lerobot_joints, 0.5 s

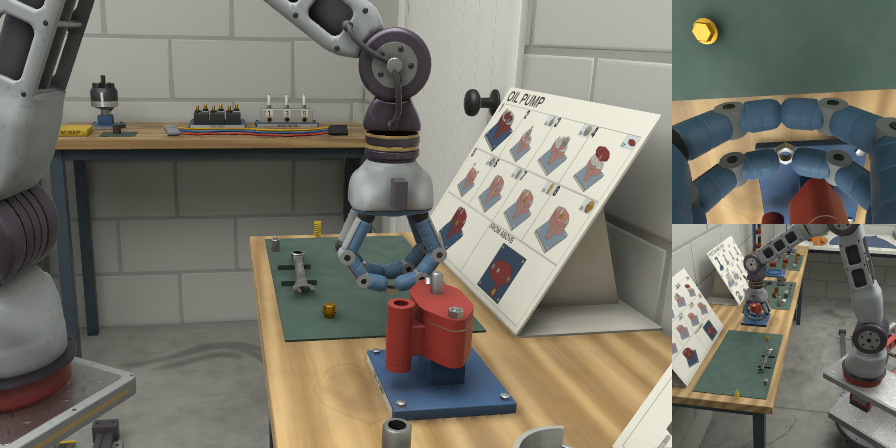R joints 69 15 111 0 53 -12, 495 -445 63, 1 0 -100, 55 -83 1, 0, tips 18 -8 130, 18 5 130, -18 12 131, -18 -11 131. Torso joints 231. Camera -215 -723 343, 87 42 -26, 44 -90 2
{"j1.pos": 68.7, "j2.pos": 15.4, "j3.pos": 111.2, "j4.pos": 0.4, "j5.pos": 53.1, "j6.pos": -12.5, "grip.pos": 0, "thumb_x.pos": 18.1, "thumb_y.pos": -7.5, "thumb_z.pos": 130.1, "index_x.pos": 18.4, "index_y.pos": 5.4, "index_z.pos": 130.0, "middle_x.pos": -18.4, "middle_y.pos": 12.4, "middle_z.pos": 130.8, "ring_x.pos": -18.4, "ring_y.pos": -11.2, "ring_z.pos": 130.6, "t1.pos": 230.6}

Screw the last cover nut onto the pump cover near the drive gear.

{"j1.pos": 71.9, "j2.pos": 15.1, "j3.pos": 106.9, "j4.pos": 0.3, "j5.pos": 57.7, "j6.pos": -55.0, "grip.pos": 0, "thumb_x.pos": 18.1, "thumb_y.pos": -6.5, "thumb_z.pos": 129.2, "index_x.pos": 18.4, "index_y.pos": 3.3, "index_z.pos": 129.2, "middle_x.pos": -18.4, "middle_y.pos": 8.7, "middle_z.pos": 129.5, "ring_x.pos": -18.4, "ring_y.pos": -7.4, "ring_z.pos": 129.0, "t1.pos": 230.6}
